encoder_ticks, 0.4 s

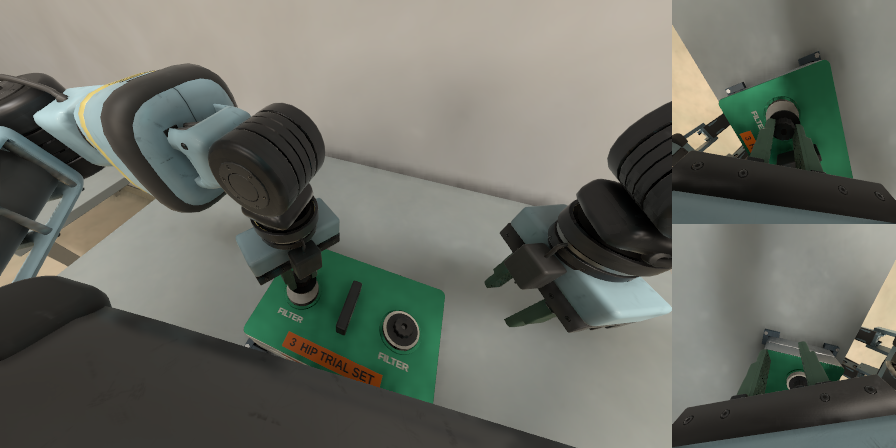R joints 118 45 -72 133 -77 103 -20, 352 -170 1001, 0 0 -100, -94 -34 0, 40. L joints 123 34 -83 134 100 -95 149, 333 110 969, 0 0 -100, 75 -66 -1, 26. Torso joints 391. Base. Camera 194 19 1288, 61 16 -78, 25 -97 0
3394,2561,1232,3567,1170,3222,1822,40,3445,2439,1104,3570,3183,973,3738,26,391,0,0,2048

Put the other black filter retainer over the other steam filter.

3394,2561,1232,3567,1170,3222,1822,40,3417,2445,1081,3585,3140,986,3743,0,391,0,0,2048
